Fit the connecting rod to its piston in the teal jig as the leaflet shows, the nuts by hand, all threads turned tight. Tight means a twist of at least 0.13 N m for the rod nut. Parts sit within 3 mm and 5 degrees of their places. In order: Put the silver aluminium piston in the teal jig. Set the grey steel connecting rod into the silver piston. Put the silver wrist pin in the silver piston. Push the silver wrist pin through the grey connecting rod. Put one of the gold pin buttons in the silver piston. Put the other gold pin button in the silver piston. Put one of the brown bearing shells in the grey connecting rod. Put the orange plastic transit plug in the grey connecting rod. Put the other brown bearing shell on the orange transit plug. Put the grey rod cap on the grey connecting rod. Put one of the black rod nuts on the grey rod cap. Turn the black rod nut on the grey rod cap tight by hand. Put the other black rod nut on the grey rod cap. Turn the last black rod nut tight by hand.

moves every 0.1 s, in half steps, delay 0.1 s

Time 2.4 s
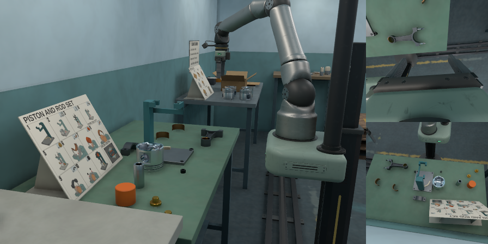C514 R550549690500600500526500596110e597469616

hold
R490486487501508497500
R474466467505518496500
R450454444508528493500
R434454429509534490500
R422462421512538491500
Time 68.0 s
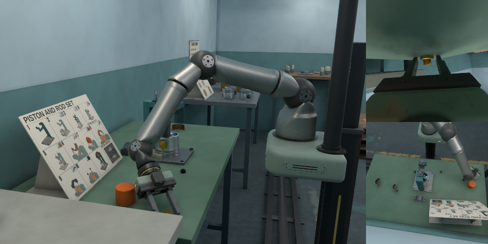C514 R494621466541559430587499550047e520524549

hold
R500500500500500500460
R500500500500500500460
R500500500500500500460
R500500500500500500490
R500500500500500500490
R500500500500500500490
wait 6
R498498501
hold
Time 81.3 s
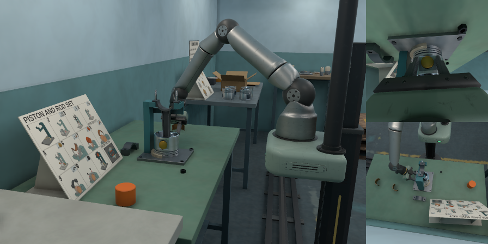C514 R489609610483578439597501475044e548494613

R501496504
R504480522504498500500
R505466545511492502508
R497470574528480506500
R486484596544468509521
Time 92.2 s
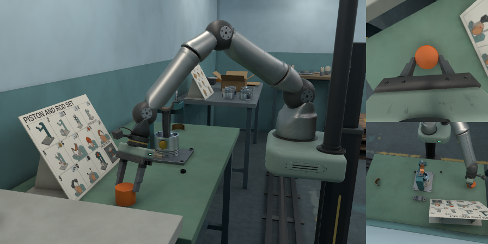C514 R460613494479593470419500558061e532499545

R500500500500500500490
R500500500500500500490
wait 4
R501472508504498499500
R504444522512498498500
R513426551529496491500
R519424576544492485500
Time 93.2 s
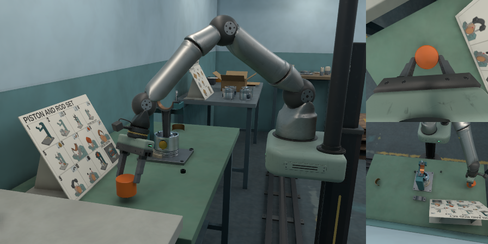C514 R461605497481595476418498557061e535495545

R522422595549490483500
R525424602551492482500
R525426604551492482500e527482476
R525428604550490480500
R524430606551490478500
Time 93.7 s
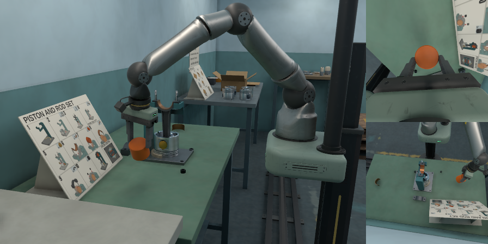C514 R468584524497598521412488546061e545486539

R523430609551492478500
R526432610550492479500
R528432609549494477500
R526436612550494474500
R526438612550494474500
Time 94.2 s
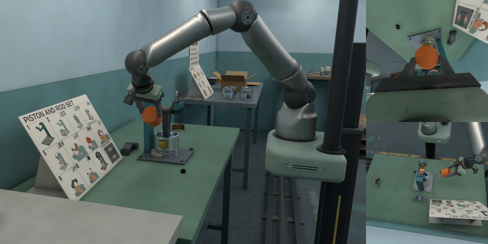C514 R475565554513577563406489533061e548484537

R526442612548494475500
R525450608546496474500
R521468593538498477500
R517484571530498482500
R511494539518498491500
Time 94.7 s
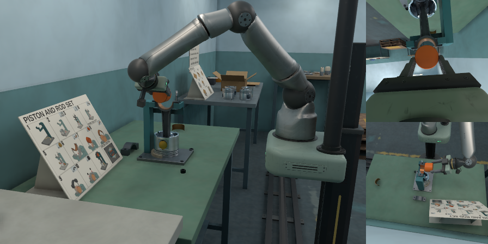C514 R481553582524542588404499527061e547484538

R502498512
R500498500502500499500
hold
R500502504
R505514524
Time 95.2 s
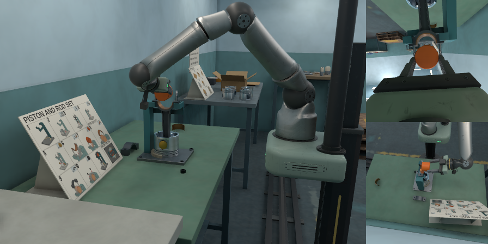C514 R482552585524537590403500526061e546485538

R510526543
R511528539
R506528521
R503528507e490512491
R501524502
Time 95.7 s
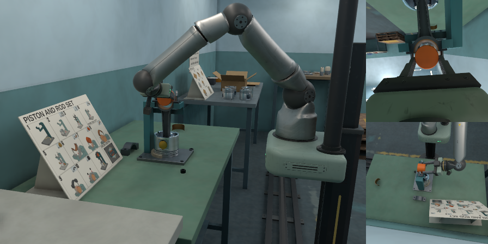C514 R484560593524537590403500526061e545486540

R500514500
R500504500
hold
hold
R500500500500500500510
R500500500500500500508
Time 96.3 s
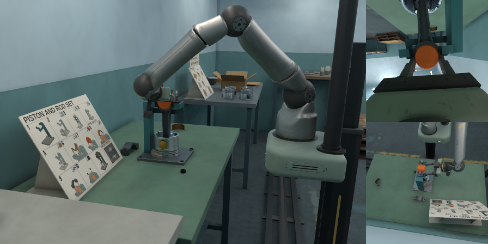C514 R484562593524536590403500526061e543488538

hold
hold
R496488491498500501500
R492464475496500501500
R492436486490498502500
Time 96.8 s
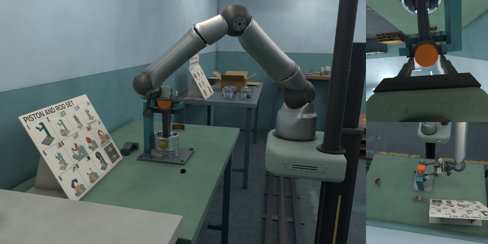C514 R484560592524537589404500526069e544487538

R498414522479498502500
R506418566473498502500
R512448596471498503500
R513486611471498503503
R515516615471496503500
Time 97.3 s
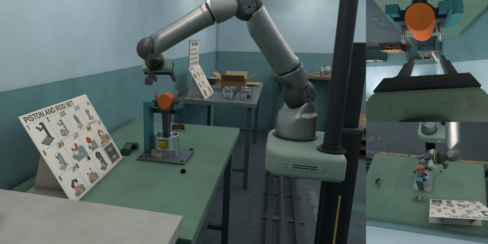C514 R485542606522557579403503524071e554474550

R514538613471496503500
R514552608472496505500
R513560606472496505505
R514564602472496505500
R512570598472494505500
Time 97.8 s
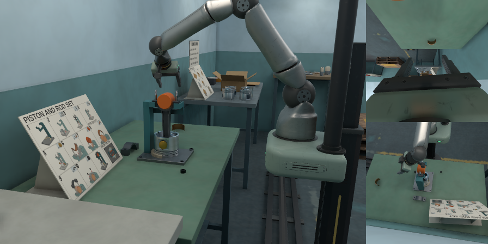C514 R489555637517577561402507519077e555472568

R512574596472494506500
R514574596472496506505
R513576594472494505500
R512578592472494506500
R512578592472494506500
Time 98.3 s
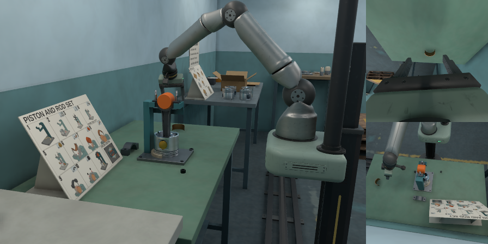C514 R492576664511592539401507512082e551479591

R512578592472494506503
R512578592472494506500
R512578592472494506500
R512578592472494506500
R511568584475496508500
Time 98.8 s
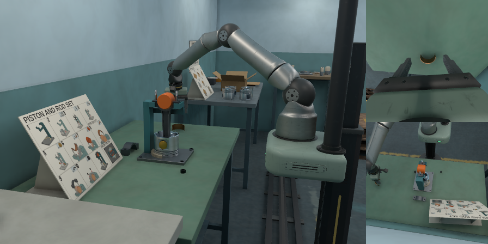C514 R496598690504599513400503506085e551498621

R510552571481496507500
R505530547489498504500
R502512521494500502500
hold
hold
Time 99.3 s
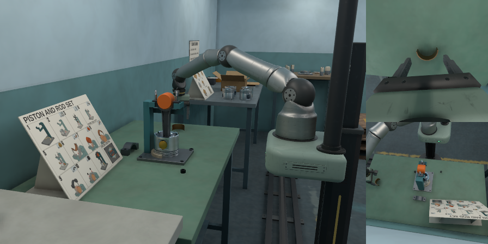C514 R497608703500600500400500503085e554520638

hold
R499522498
R497544499
R498550501501500497500
R498540501
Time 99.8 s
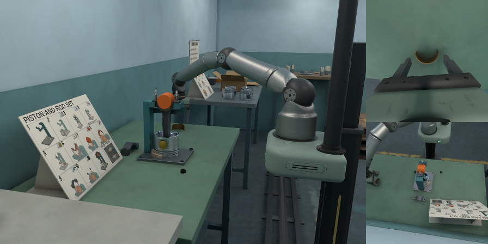C514 R497613703500600500400500504085e553523639

R498524501
hold
hold
R501498497500500500460
R499500498500500500460
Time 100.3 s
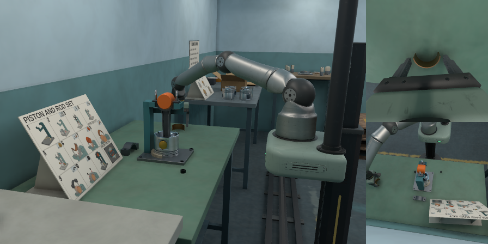C514 R497618703501600501400501504084e552527639

R500500500500500500460
R500500500500500500490
R500500500500500500490
R500500500500500500490
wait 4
R498470490494512502500
R497440475486528503500
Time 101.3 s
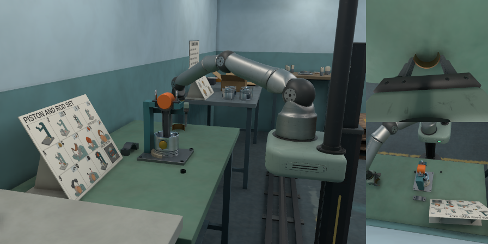C514 R497618702501600500400501505067e552526639

R498428456475550503500
R496434439466570500500
R495436431462576496500e505468492
R493436426458576491500
R492438424456576485500
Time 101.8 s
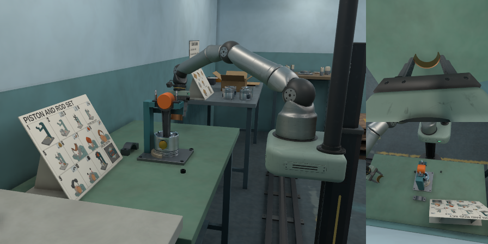C514 R495599688493596474419510558067e555516637

R493438426456574481500
R492440424454572475500
R494440423452568471500
R494440423450564466500
R493442421451562461500
